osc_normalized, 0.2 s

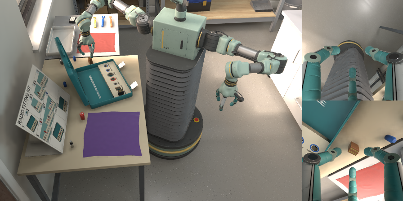R 192 -561 88, 0 0 -100, -54 -84 0, 57, tips 0 -37 147, 32 18 146, -32 18 146. L 353 385 174, 0 0 -100, 100 -10 0, 64, tips 0 40 147, 34 -20 147, -34 -20 147. Base. Camera 1424 418 1259, -63 -26 -73, -40 92 2

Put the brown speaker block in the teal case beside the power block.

[0.000, 0.001, -0.070, -0.001, 0.002, 0.018, 0.24, 0.000, 0.019, 0.000, -0.011, -0.008, 0.001, 0.012, -0.002, -0.003, 0.000, 0.000, 0.000, 0.000, 0.000, 0.000, 0.09, 0.000, 0.000, 0.000, 0.000, 0.000, 0.000, 0.000, 0.000, 0.000, 0.000, 0.000, 0.000]
